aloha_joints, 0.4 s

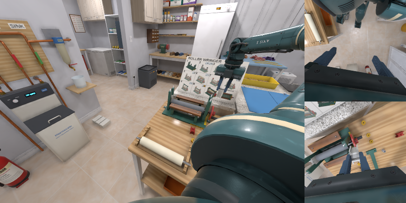R joints 17 127 -44 80 -50 78 45, 248 -663 252, 0 0 -100, -98 -19 0, 24. L joints 153 38 -101 113 -34 98 -106, 260 124 418, 0 0 -100, 0 100 0, 110. Torso joints 385. Base. Head -39 34. Camera 98 -55 511, 64 -51 -57, -62 -78 0
[2.676, 0.663, -1.766, 1.970, -0.586, 1.714, -1.849, 1.00, 0.290, 2.218, -0.763, 1.396, -0.878, 1.358, 0.785, 0.22, 0.385, 0.000, 0.000, 0.000, -0.674, 0.601]

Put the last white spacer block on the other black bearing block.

[2.676, 0.664, -1.765, 1.970, -0.586, 1.714, -1.849, 1.00, 0.205, 2.154, -0.629, 1.365, -0.922, 1.375, 0.669, 0.15, 0.385, 0.000, 0.000, 0.000, -0.674, 0.601]
